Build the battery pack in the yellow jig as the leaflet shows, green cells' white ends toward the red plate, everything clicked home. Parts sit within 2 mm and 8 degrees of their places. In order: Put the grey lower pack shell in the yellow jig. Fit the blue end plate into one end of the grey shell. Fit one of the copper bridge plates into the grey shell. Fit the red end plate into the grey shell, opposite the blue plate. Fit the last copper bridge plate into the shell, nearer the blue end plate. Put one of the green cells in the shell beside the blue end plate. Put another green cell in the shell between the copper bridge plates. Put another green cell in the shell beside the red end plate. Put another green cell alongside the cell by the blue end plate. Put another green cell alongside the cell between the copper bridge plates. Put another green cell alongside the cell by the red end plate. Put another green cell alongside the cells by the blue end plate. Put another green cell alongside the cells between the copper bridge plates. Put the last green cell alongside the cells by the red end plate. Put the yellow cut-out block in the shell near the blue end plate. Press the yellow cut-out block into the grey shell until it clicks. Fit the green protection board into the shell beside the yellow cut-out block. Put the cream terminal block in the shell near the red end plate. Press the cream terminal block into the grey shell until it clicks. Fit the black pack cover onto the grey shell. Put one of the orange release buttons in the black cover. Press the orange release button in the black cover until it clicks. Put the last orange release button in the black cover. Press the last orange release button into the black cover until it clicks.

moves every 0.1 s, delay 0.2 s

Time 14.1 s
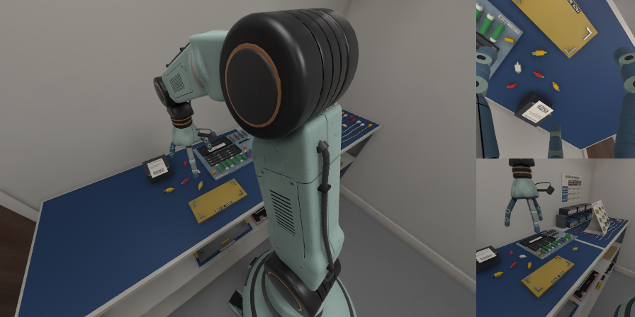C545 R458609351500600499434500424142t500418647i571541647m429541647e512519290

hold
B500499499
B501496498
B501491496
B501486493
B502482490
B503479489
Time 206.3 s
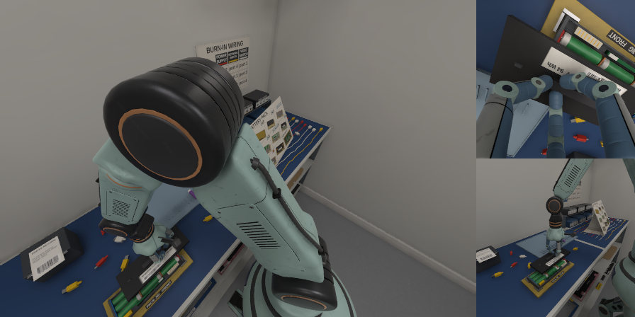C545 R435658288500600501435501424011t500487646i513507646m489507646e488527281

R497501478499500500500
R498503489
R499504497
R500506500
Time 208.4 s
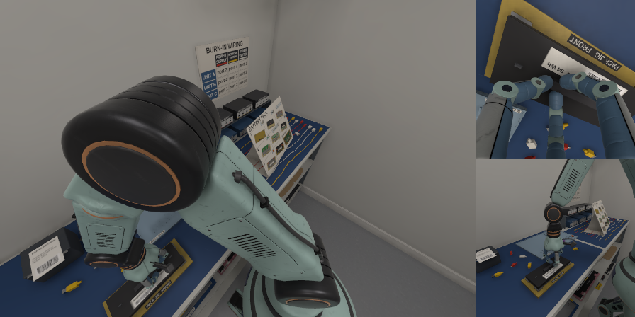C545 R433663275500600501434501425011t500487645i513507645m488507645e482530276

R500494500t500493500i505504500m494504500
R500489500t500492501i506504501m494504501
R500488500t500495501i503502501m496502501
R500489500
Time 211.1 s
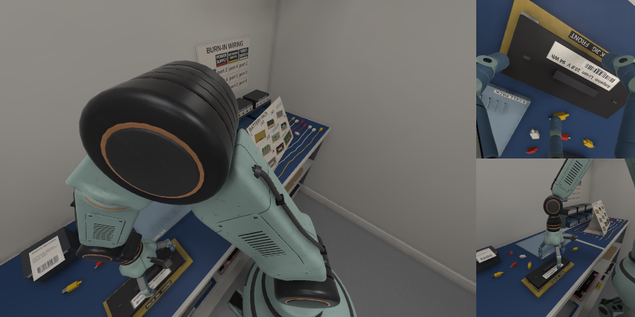C545 R433656277501600501434501425118t500433646i558533646m442534647e488527277

R501498524500495500500t500507500i489494500m510494500
R501498527501493500500t500508500i489494499m510494500
R501498528501492500500t500509500i490494494m510494496
R501498529500492500500t500509500i490494490m510494492
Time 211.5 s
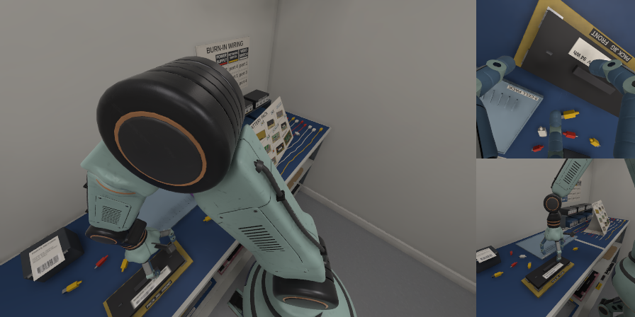C545 R433655285501600500438501422093t500440647i544526646m454526647e489527280

R501499529500492500500t500509500i489493488m512494487
R501500530501491500500t500511496i490494492m511494490
R502500529501491500500t500512492i490494496m510494494
R501499529500492500500t500512489i492495499m509495498
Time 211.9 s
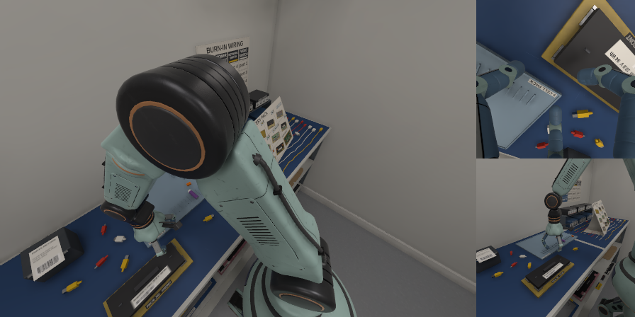C545 R434654298501600500448501415064t500451647i530517637m468518639e489527285

R501499528500492500500t500513490i495497499m505497499
R501500529501491500500t500510494i496498500m505497500
R501500529501491500500t500507497i498499500
R502500529500492500500t500505499
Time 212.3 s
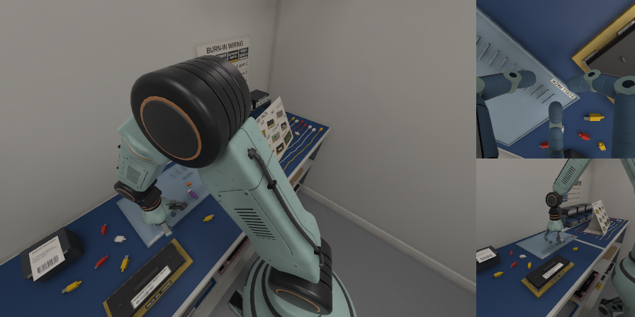C545 R434654310501600500460500409037t500468635i520511633m479512633e489528290

R502500529500492500500t500504500
R501501529501492500500t500505500
R501501529501491500500t500504499i497498498m503498498
R501501529501491500500t500500499i499500500m500500499
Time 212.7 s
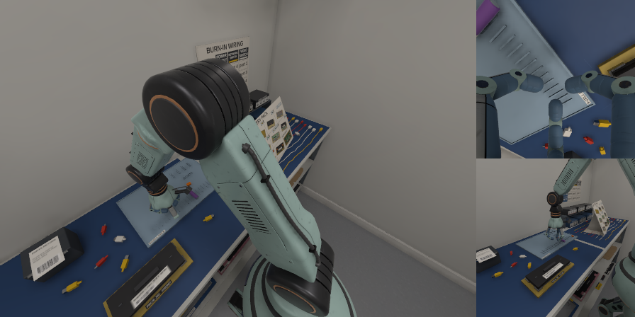C545 R434654325500600500474500404027t500477633i518510633m482510633e488531296

R501501529500492500500t500501500m499500500
R501502529500492500500t500500501i501501501
R501502529501491500500
R502503529501491500500
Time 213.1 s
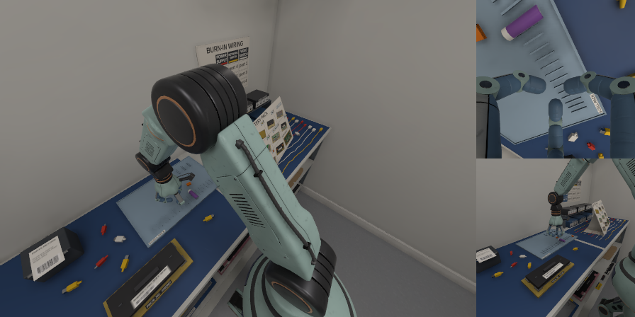C545 R435654336500600500485500401024t500479632i517510632m483510632e487533301

R502504529500492500500
R501505529500492500500
R501505529501491500500
R501507527501492500500
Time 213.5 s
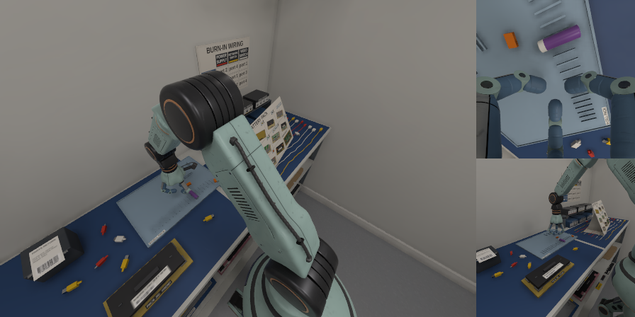C545 R435655349500600500498500400025t500479633i517510633m482510632e486538307

R501509525500493500500
R501510522500494500500
R501511518501496500500
R501511512501498501500
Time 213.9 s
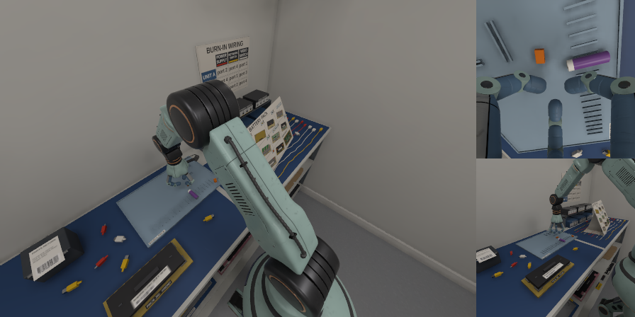C545 R435658361501600500511500401025t500479633i517510633m482510632e485543314

R500510507
R500509504500499500500
R500506502
R500503501
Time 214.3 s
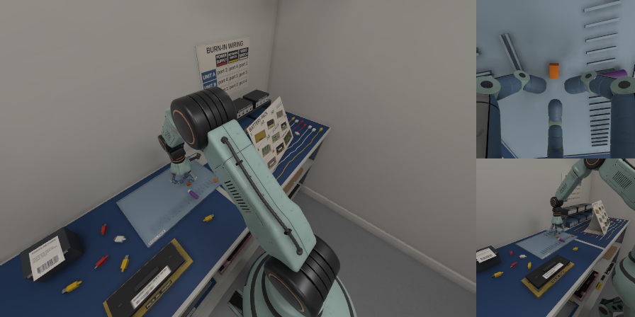C545 R435663367500600500515500401025t500479633i517510633m482510632e483548318

hold
hold
hold
R500505500500501500500
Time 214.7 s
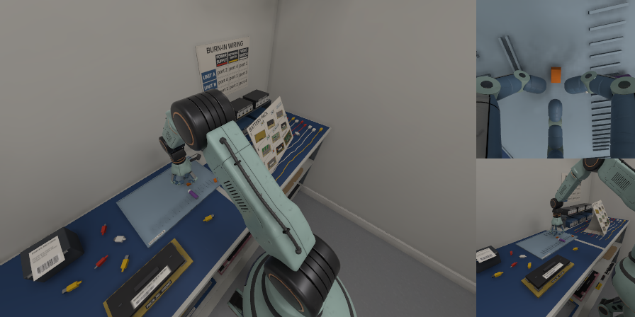C545 R435665368500600500515500401025t500479633i517510633m482510632e483549319

R501510500
R501513500500501500500
R500514500
R500513500
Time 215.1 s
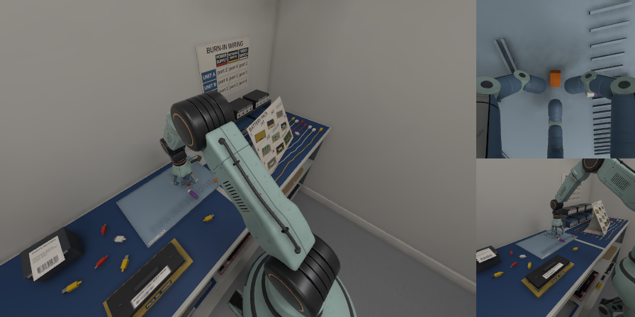C545 R436668367500600500514500401025t500479633i517510633m482510632e482550319

R500510500
R500505500
hold
R500500500
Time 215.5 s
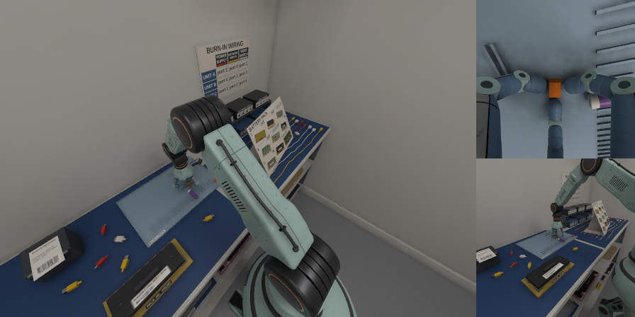C545 R436673367500600500514500401025t500479633i517510633m482510632e481553321

Rt500505500i496497500m504498500
hold
R500501500t500505500i495497500m504498500
Rt500504500i495497500m504498500
R500500500t500499500i500500499m504498500
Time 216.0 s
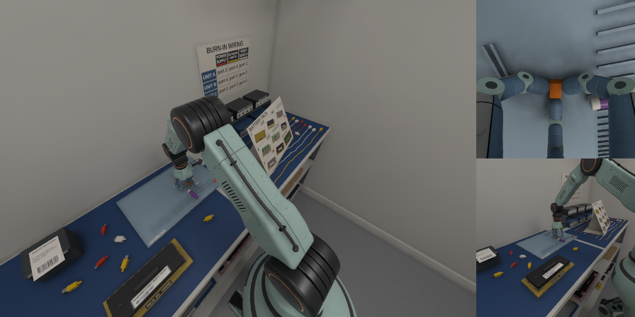C545 R436673368500600500514500401017t500483633i514508633m485508632e481553321

Rt500500499i498498498m501500499
Rt500503497i495497496m503498497
Rt500503498i496498498m502499498
hold
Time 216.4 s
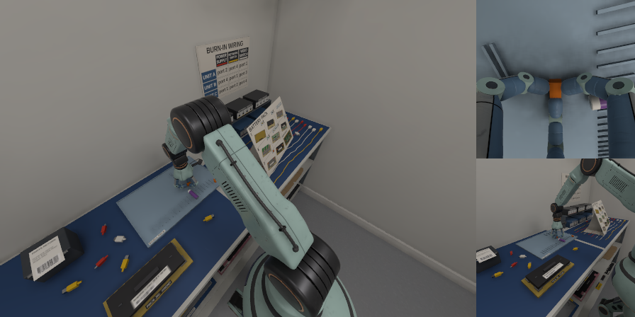C545 R436673368500600500514500401015t500483633i513508633m487507633e481553321

Ri497497498
hold
hold
hold
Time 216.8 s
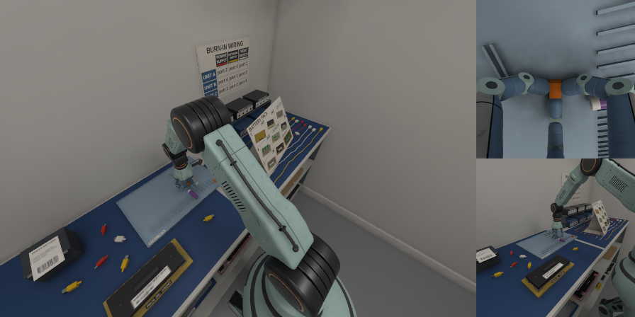C545 R436673368500600500514500401015t500484633i513508633m487507632e481553321

hold
R500493500
R500484499i497496498
R499478495
R498477488m502499499
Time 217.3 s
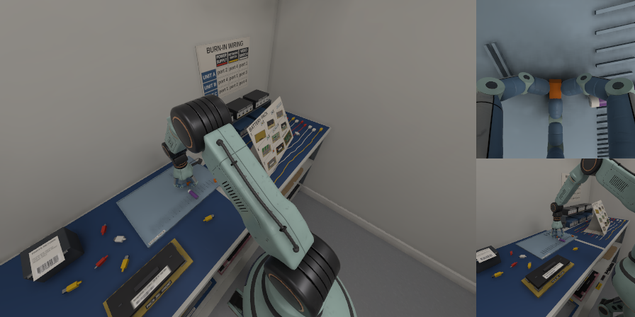C545 R436671367500600500514500401015t500484633i513508633m487507632e481552321

R494480470500499500500t500503498
R489485452500498500500
R487489440499497500500i496496497
R487492435499497500500t500504498m502498499
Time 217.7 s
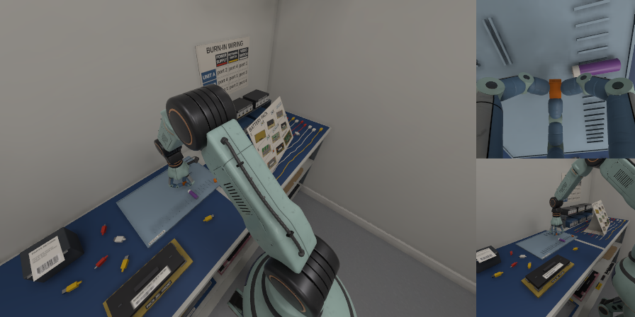C545 R434662358500600501515501401014t500484633i513508633m488507632e483545315

R486495435499497500500i496495497
R486497434499496500500
R486499433499496499500
R486499434499496499500
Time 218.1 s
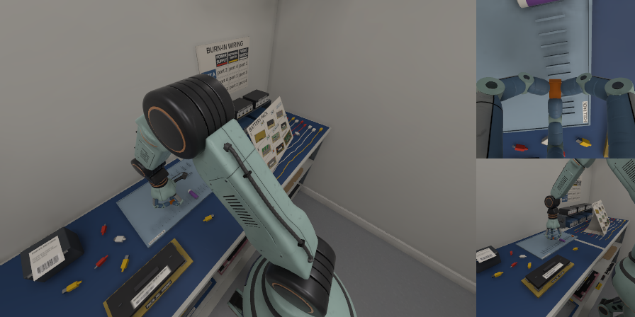C545 R428659330500600501520501402014t500484633i513508633m488506632e483537301

R486500433499496500500
R486501433499496500500
R487501433499496500500
R486501433499496500500
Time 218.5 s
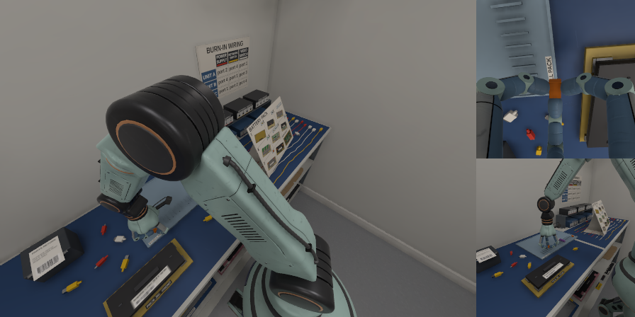C545 R423658300500600501526501403014t500484633i513508633m488506632e481533288

R486502433499497500500
R486503435499497500500
R488505441499497500500
R490506449
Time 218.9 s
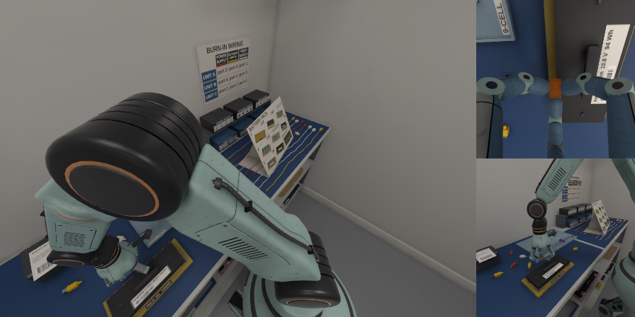C545 R417659271501600501531501405014t500484633i513508633m488506632e477534276

R493508466
R496508484
R498506495
R499502499499499500500
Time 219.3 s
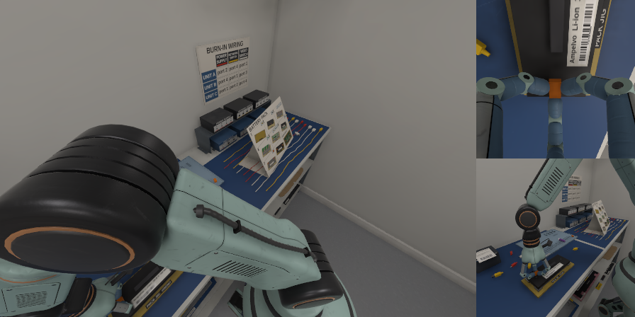C545 R414662253501600501533501406014t500484633i513508633m488506632e473537266

Rm501499499
hold
hold
R501503500503501500500
R501505500506502499500
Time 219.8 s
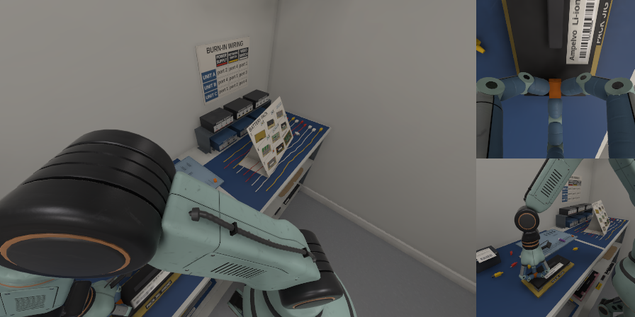C545 R414663252501600500534500406014t500484633i513508633m488506632e471538266

R500506500505502499500
R499506500
R500504500
hold
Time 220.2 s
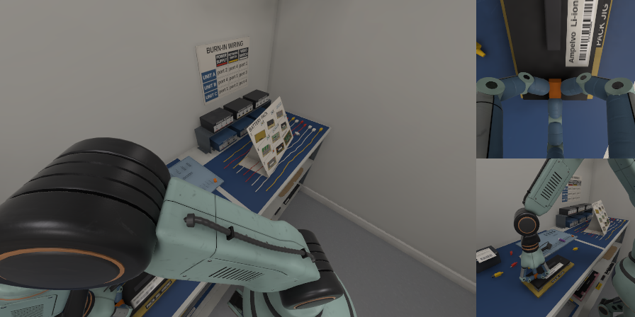C545 R414664252502600506532505405014t500484633i513508633m488506632e470539264

hold
Rt500502499i498497499m501500500
Rt500501500i499500500m501500500
R500500500t500498500i502501500m498501500
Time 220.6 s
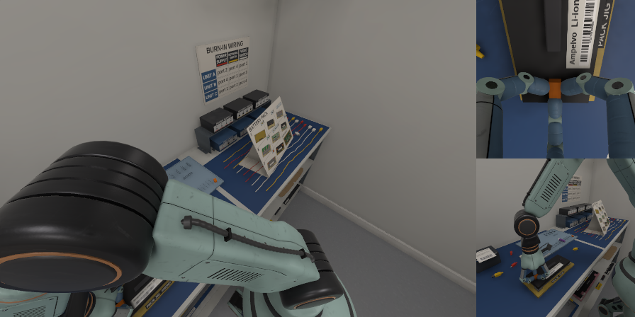C545 R414665252502600507531506405014t500483633i513507633m488506632e470540263

Rt500497500m497501500
Ri502501500
Rt500499500i502501500m498501500
R500497500m499501500
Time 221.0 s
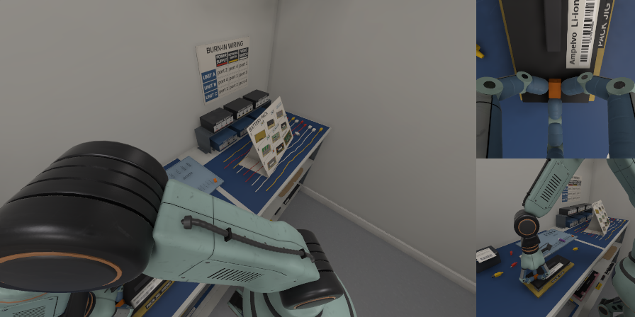C545 R414665252502600507531506405018t500481633i515508633m486507632e470540263

R500491500t500501500
R504490504498500501500m500501501
R510494512495499502500
R510500514495499502500
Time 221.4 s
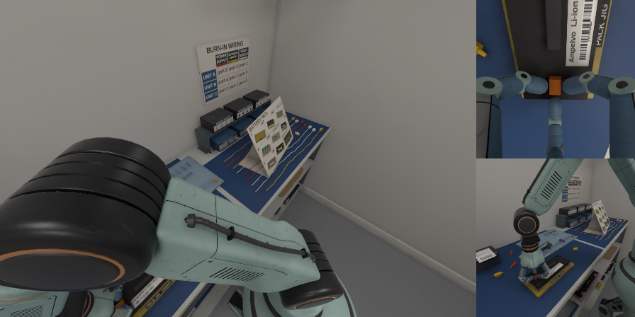C545 R415663253501600505531505405021t500481633i516509633m484508632e472538265

R505504507497499501500
R502508501
R500510500
R500509500m499501501
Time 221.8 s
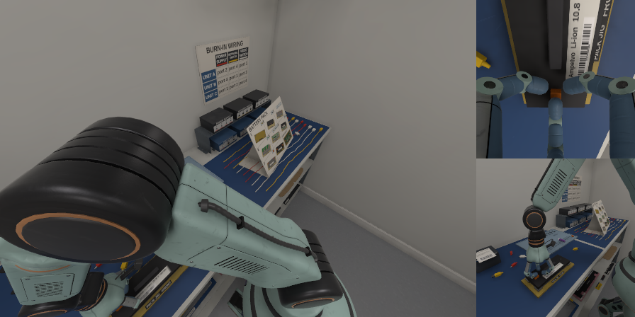C545 R417663256499600500533500405021t500482633i516509633m484509633e474536267

R501507501
R502503501m497502504
R502498501m497502505
R501494501m497502505
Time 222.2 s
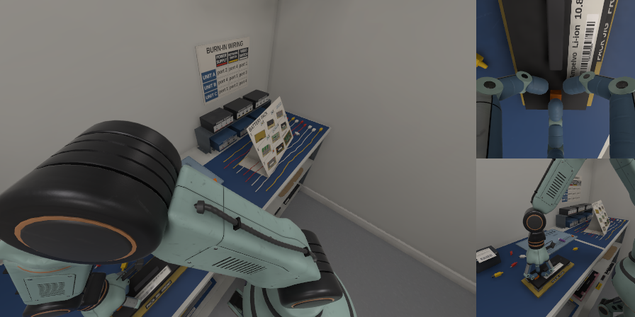C545 R417665256499600500533500405020t500482633i516509633m485508629e472537268

R500490500m498502504
R499490499m500501501
Rm501499499
R500499500m501499498
